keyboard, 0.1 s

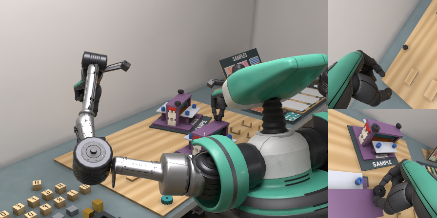R 224 615 1502, 0 100 0, -36 0 93, 12, tips 16 28 124, 15 65 125, 7 45 63, -10 42 56, -22 41 51. L -222 514 1281, 0 100 0, 39 0 -92, 15, tips 15 -26 124, 15 -68 126, 7 -44 74, -10 -40 66, -22 -39 60. Base. Camera 1566, 1 37 93, 100 -2 0

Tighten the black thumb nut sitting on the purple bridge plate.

R> e12 x12 thumb 0 4 -1 index 1 -4 -1
